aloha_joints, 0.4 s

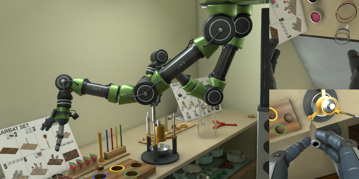R joints -32 16 120 18 -103 159, 451 41 330, -5 -7 -100, -47 -88 8, 6, tips 0 -13 145, 12 11 146, -12 10 147. L joints 20 45 58 -27 -101 -46, 728 506 275, 47 14 -87, -80 49 -35, 126, tips 0 75 145, 12 -74 147, -12 -74 147. Torso joints 752. Base. Camera -213 1584 744, 44 -88 -20, -90 -43 -5
[0.350, 0.788, 1.010, -0.477, -1.770, -0.810, 1.00, 0.000, 0.075, 0.145, 0.012, -0.074, 0.147, -0.012, -0.074, 0.147, -0.553, 0.271, 2.087, 0.310, -1.799, 2.783, 0.05, 0.000, -0.013, 0.145, 0.012, 0.011, 0.146, -0.012, 0.010, 0.147, 0.752, 0.000, 0.000, 0.000]

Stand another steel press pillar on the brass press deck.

[0.350, 0.788, 1.011, -0.477, -1.771, -0.810, 1.00, 0.000, 0.075, 0.145, 0.012, -0.074, 0.147, -0.012, -0.074, 0.147, -0.553, 0.247, 2.074, 0.308, -1.762, 2.770, 0.00, 0.000, -0.005, 0.142, 0.012, 0.003, 0.143, -0.012, 0.001, 0.144, 0.752, 0.000, 0.000, 0.000]
